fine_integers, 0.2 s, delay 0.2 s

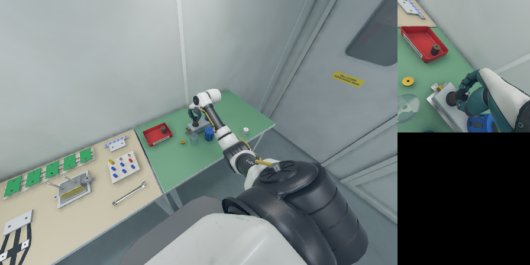R 570 -371 115, 0 -1 -100, 96 28 -1, 25, tips 14 27 124, 24 66 125, 6 69 125, -10 43 56, -22 42 51. Base. Head -34 50. Camera 55 -49 701, 53 -36 -77, -56 -83 0
56974,-37052,11543,18807,25100,-166,2517,1417,2736,12377,2400,6626,12477,603,6881,12471,-1013,4339,5579,-2176,4174,5065,0,0,0,-5971,8736

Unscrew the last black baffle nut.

57063,-37063,11645,9776,29853,1,1003,1522,4869,11681,2254,5724,12239,554,5818,12094,-1020,4309,5574,-2107,4095,5141,1,5,0,-5968,8736
